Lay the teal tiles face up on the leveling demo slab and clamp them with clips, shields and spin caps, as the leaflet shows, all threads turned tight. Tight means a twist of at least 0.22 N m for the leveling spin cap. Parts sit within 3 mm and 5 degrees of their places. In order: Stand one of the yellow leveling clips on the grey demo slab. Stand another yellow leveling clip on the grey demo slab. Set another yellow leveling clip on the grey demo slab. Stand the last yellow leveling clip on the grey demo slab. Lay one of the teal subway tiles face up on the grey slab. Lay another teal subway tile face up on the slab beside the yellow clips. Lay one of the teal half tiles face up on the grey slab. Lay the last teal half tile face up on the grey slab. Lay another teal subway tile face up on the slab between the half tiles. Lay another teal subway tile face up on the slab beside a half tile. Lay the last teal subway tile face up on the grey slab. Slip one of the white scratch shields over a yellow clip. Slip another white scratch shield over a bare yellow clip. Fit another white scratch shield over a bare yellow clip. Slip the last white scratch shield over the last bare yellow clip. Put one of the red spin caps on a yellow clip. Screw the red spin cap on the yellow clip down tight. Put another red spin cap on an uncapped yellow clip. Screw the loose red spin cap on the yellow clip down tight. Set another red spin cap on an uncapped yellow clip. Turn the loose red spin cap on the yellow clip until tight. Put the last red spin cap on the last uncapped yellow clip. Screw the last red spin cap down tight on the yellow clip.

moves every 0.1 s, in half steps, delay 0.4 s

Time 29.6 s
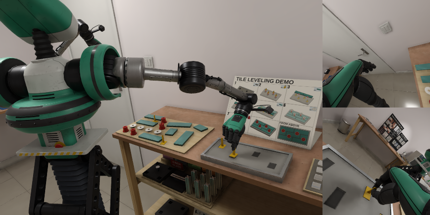C519 R562628453480597489437478426000t516542623i517554625m507545563r490543556l478542551e523547445 L408533585500600500481500402096t515512623i521394624m504394625r487393622l472396602e338534535

R500500500500502500500
hold
hold
Rt501507498i501492497
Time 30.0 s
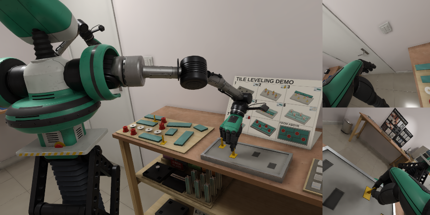C519 R561629453488599489435484426000t516541623i517553625m507545563r490543556l478542551e524542439 L407533585500600500481500402096t515512623i521394624m504394625r487393622l472396602e338534535

Rt500502499i500497499
Rt500499500i500501500
Rt500499500i500501500
Rt500498500i500502500
Rt500498500i500502500
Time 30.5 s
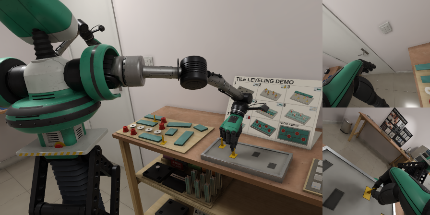C519 R561629453487599490435484426000t516541623i517553625m507545563r490543556l478542551e524542439 L407533585500600500481500402096t515512623i521394624m504394625r487393622l472396602e338534535

Rt501496500i500504500
Rt500497500i499505500m500500502r500499501l500499501
Rt500497501m500501504r500500503l500499504
Rt499498501m500499507r500499504l500499503
